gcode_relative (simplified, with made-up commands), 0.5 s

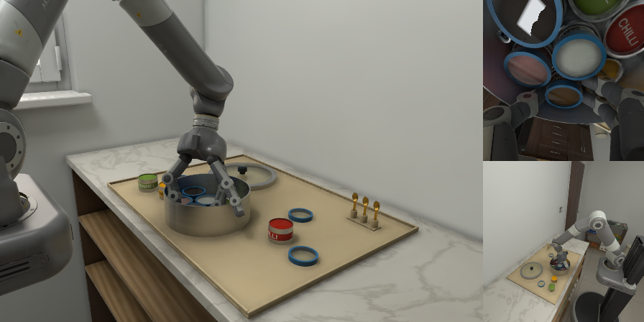R 458 56 923, -35 -22 -91, 61 -79 -4, 55, tips 0 -40 176, 30 35 177, 0 38 178, -30 111 167. Base. Camera 25 -630 1300, 61 73 -32, 77 -64 1

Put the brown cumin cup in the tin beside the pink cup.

G91 G1 X0.1 Y0.0 Z-3.0 A0.0 B0.0 C0.0 S60.6
M100 (thumb) 0.0 -4.9 0.9
M100 (index) 0.0 3.3 0.1
M100 (middle) 0.0 5.7 0.8
